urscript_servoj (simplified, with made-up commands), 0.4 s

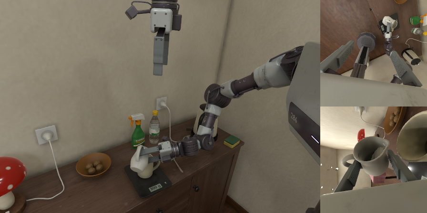R joints 47 39 -120 82 60 -23 -45, 597 -191 169, 93 29 -20, -6 -42 -91, 72. L joints 150 -16 -146 73 -16 74 -159, 511 -66 620, 0 0 -100, 0 -100 0, 104. Torso joints 921. Camera 443 465 754, 11 -89 -44, -99 -14 5
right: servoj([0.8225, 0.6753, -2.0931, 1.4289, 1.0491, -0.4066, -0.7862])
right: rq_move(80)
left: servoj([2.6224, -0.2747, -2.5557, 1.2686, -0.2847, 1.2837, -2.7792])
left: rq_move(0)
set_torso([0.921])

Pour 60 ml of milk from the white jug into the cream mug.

right: servoj([0.7727, 0.6668, -2.0591, 1.3541, 1.0982, -0.3132, -0.6485])
right: rq_move(117)
left: servoj([2.6233, -0.2742, -2.5551, 1.2701, -0.2849, 1.2832, -2.7790])
